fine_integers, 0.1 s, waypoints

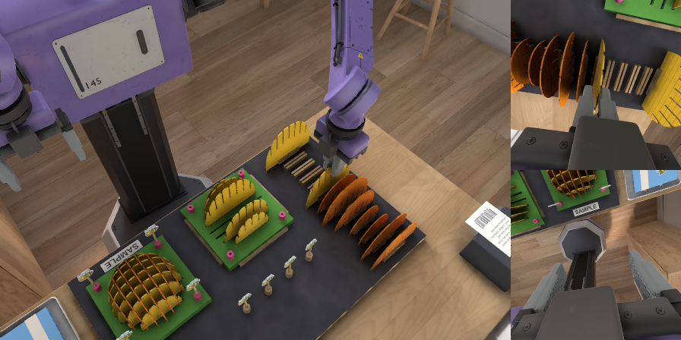R 340 -200 302, 0 0 -100, 0 -100 0, 94. L 514 277 122, 0 0 -100, -99 -10 0, 12. Base. Camera 849 -136 847, -47 31 -82, 56 83 -1
33958,-19973,30177,-31412,29,-8,9400,51429,27750,12201,23293,-21041,5,1187,0,0,0

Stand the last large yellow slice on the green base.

34005,-19887,30164,-31412,30,-9,9400,51453,27810,12307,23346,-21068,68,0,-2,-1,2
